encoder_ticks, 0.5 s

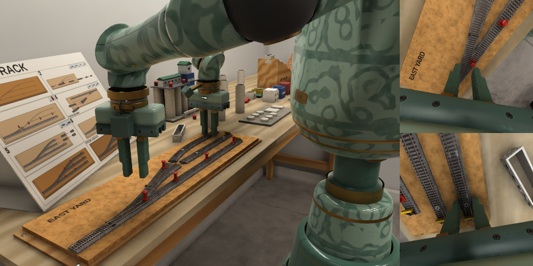R joints 56 60 -93 121 -150 85 -8, 309 -261 15, 0 0 -100, 78 -63 0, 21. L joints 75 21 -93 79 -133 93 -78, 495 100 68, 0 0 -100, -94 33 0, 21. Torso joints 425. Base. Camera 434 662 318, -10 -94 -31, -99 11 -3
2689,2734,995,3430,342,3012,1960,21,2903,2290,995,2943,535,3102,1163,21,425,0,0,2048

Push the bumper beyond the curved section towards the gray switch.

2694,2713,997,3418,342,3022,1961,0,2903,2291,995,2943,535,3102,1163,21,425,0,0,2048
